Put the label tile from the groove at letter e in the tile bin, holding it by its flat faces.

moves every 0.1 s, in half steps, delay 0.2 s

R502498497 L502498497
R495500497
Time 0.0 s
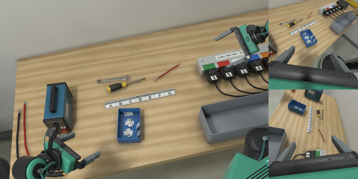C555 R569714435422563501467458584110e676701369 L441711341551564557578494438110e426731235

R484506495497500501491
R465516496493502500500 L499498497
R445528496490504501488
R427538495488504500500
R413546494486504501491
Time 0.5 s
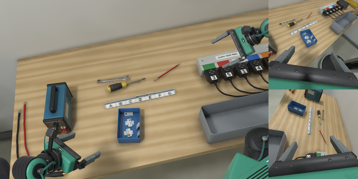C555 R564717435422563500468461586092e675700372 L441711341551564557578494438110e426731235

R407550492486504501500
R407552492486506501491
R409552494483506502500
R410554492483506502492
R410556492485506503500
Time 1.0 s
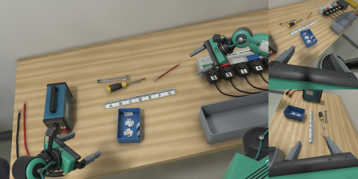C555 R541730434422562494472473592074e666697387 L441711341551564557578494438110e426731235

R410556492485506503491
R412558493486506501500
R414560492486504501492
R419560492486504501500
R428558493486506501496
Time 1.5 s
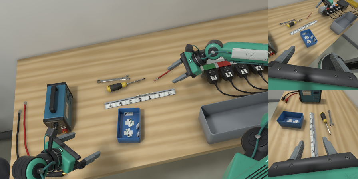C555 R517746432421560489476487596049e650700406 L441711341551564557578494438110e426731235

R441550494487506502500 L502498497
R456542493490504501500
R469530494493502500500
R480518495
R492508498
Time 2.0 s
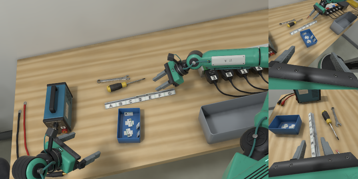C555 R500761431420558484480499598045e635709418 L441711341551564557578494438110e426731235

R499502497
hold
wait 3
R500496496
hold
R502496497
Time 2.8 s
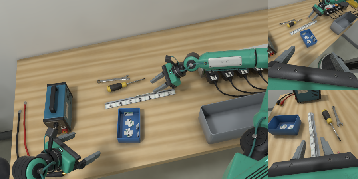C555 R498763431420558484480500598045e632711420 L441711341551564557578494438110e426731235

R502496497
hold
R501498498500500500491
R495502497
R487510495500500500485
R480520491
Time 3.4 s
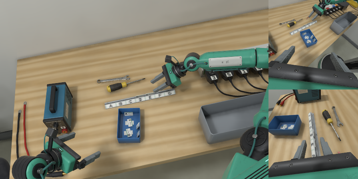C555 R499762430420558484480500598036e632711420 L441711341551564557578494438110e426731235

R477530491500500500492
R479534492
R485534494500500500495
R493528496
R498520496
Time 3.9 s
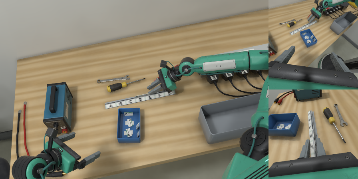C555 R493770429420557483480500598014e627714422 L441711341551564557578494438110e426731235

R499508497
R499502497
R501500498
R502500497500500500486
R502498497
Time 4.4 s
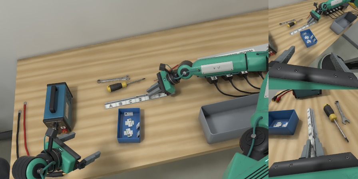C555 R492774429420557483480500598014e625716423 L441711341551564557578494438110e426731235

hold
hold
hold
hold
R500488496
R500480496
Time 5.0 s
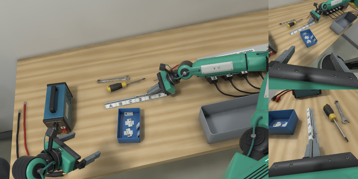C555 R492774429420557484480500598001e626716423 L441711341551564557578494438110e426731235

R500466496
R500454496
R497444489500502496500
R490440481502502492500
R475442460502504489500
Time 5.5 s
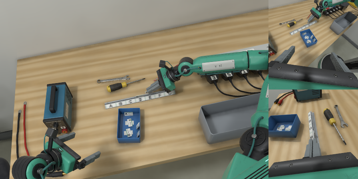C555 R492767428420558484480500598001e627715423 L441711341551564557578494438110e426731235

R463450439502506489500
R455462426503506488500
R451474421503506488500e429518526
R449486420501506487500e416522525
R450492418501504487500e408524523
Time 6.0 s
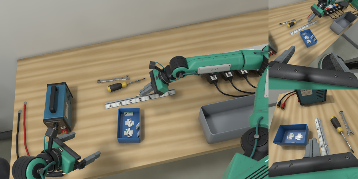C555 R484754415426566488484500599001e620717425 L441711341551564557578494438110e426731235

R451504416501504487500e403526520
R450508418503506488500e396522516
R456514428503506488500
R465516441503504490500
R478516457501502494500
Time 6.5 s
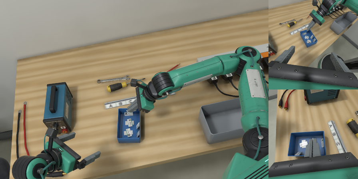C555 R471755394434575492489500599001e596723431 L441711341551564557578494438110e426731235

R487512474
R495506488
hold
hold
R501510498
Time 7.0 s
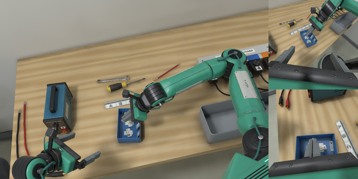C555 R466758387437577494490500600001e584726431 L441711341551564557578494438110e426731235

R501522498
R500538500501502498500
R500546500
R501548498500500500500
R501542498
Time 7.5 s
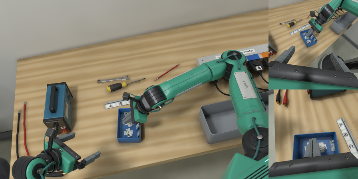C555 R466764387437578495491500600001e584728431 L441711341551564557578494438110e426731235

R501532498
R501520498
R502510497
R501502498
hold
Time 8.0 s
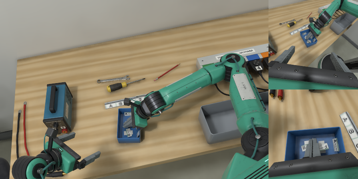C555 R466774387437578494491500600001e585732430 L441711341551564557578494438110e426731235

hold
R501498498500500500513
hold
hold
hold
R501496498
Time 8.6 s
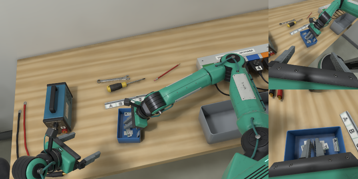C555 R466774387437578494491500600014e585732430 L441711341551564557578494438110e426731235

R501488498501500503500
R502476497
R502456497500500507500
R504436498498500511540e516478505
R513422498499500513540e523470504
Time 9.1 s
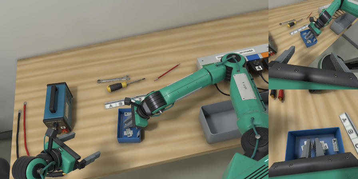C555 R466772387436577494491500600014e585732430 L441711341551564557578494438110e426731235

R522412499498500515540
R531416499498500515531
R537424500499500513500
R531444499500500512500
R521466500499500509500
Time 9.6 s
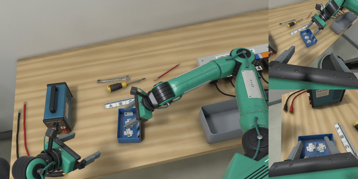C555 R470752387428569493491500600070e593725431 L441711341551564557578494438110e426731235

R510486499
R504494498
hold
hold
hold
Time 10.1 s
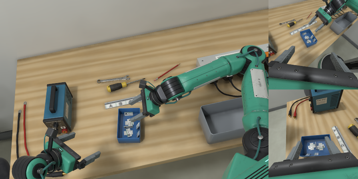C555 R475744388424564493491500600070e601722430 L441711341551564557578494438110e426731235

hold
hold
hold
hold
hold
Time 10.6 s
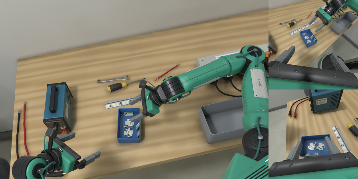C555 R475744388424564493491500600070e601722430 L441711341551564557578494438110e426731235

hold
hold
hold
hold
hold
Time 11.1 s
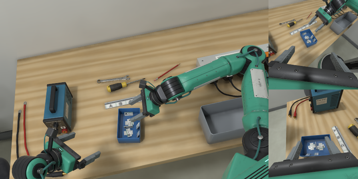C555 R475744388424564493491500600070e601722430 L441711341551564557578494438110e426731235

done
